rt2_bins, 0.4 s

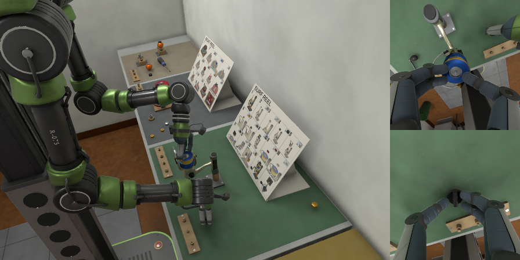R 368 -171 813, 0 0 -100, -34 -94 0, 21, tips 0 -20 145, 12 18 146, -12 19 146. L 359 -3 973, 0 0 -100, -50 -87 0, 23, tips 0 20 130, 12 -19 131, -12 -20 131. Base. Camera 217 -796 1725, 18 76 -62, 94 -31 -10

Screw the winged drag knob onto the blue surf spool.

0 128 128 128 128 128 128 213 128 128 128 128 128 128 128 128 128 128 128 146 128 128 128 208 128 128 128 128 128 128 128 128 128 128 128 128
